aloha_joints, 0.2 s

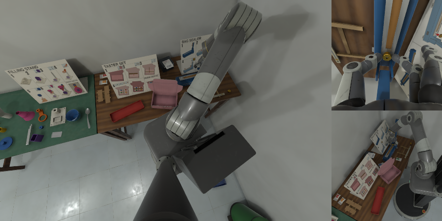R joints 65 52 16 94 -51 39 -21, 409 -519 102, -3 -20 -98, 99 -17 0, 26, tips 0 -26 176, 30 97 176, 0 24 178, -30 95 176. Torso joints 889. Camera -11 129 912, 31 -19 -93, -51 -86 0
[1.127, 0.907, 0.288, 1.636, -0.884, 0.675, -0.374, 0.17, 0.000, -0.026, 0.176, 0.030, 0.097, 0.176, 0.000, 0.024, 0.178, -0.030, 0.095, 0.176, 0.889]

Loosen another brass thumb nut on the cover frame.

[1.026, 0.938, 0.189, 1.538, -0.775, 0.810, -0.039, 0.14, 0.000, -0.023, 0.176, 0.030, 0.124, 0.158, 0.000, 0.020, 0.177, -0.030, 0.124, 0.158, 0.889]
